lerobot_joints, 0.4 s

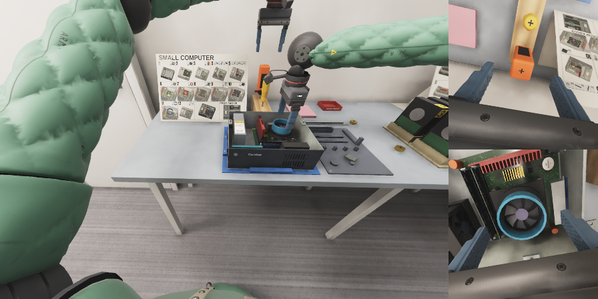R joints 121 43 -110 117 -70 82 -28, 663 -137 110, 0 0 -100, 99 12 0, 100. L joints 118 10 -102 61 117 -97 56, 901 -61 292, 0 -1 -100, -11 99 0, 80. Torso joints 448. Base. Camera 146 11 394, 74 11 -67, 15 -99 0
{"right_j1.pos": 120.9, "right_j2.pos": 42.7, "right_j3.pos": -110.0, "right_j4.pos": 116.8, "right_j5.pos": -69.9, "right_j6.pos": 82.0, "right_j7.pos": -28.2, "right_grip.pos": 91, "left_j1.pos": 118.1, "left_j2.pos": 9.9, "left_j3.pos": -101.7, "left_j4.pos": 61.2, "left_j5.pos": 117.3, "left_j6.pos": -97.3, "left_j7.pos": 56.5, "left_grip.pos": 72, "t1.pos": 447.8, "forward.pos": 0.0, "left.pos": 0.0, "turn_left.pos": 0.0}

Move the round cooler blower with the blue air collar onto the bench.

{"right_j1.pos": 118.7, "right_j2.pos": 42.5, "right_j3.pos": -112.0, "right_j4.pos": 118.0, "right_j5.pos": -72.8, "right_j6.pos": 78.9, "right_j7.pos": -27.1, "right_grip.pos": 91, "left_j1.pos": 118.2, "left_j2.pos": 10.0, "left_j3.pos": -101.7, "left_j4.pos": 61.4, "left_j5.pos": 117.3, "left_j6.pos": -97.3, "left_j7.pos": 56.6, "left_grip.pos": 72, "t1.pos": 447.6, "forward.pos": 0.2, "left.pos": 0.3, "turn_left.pos": 0.0}
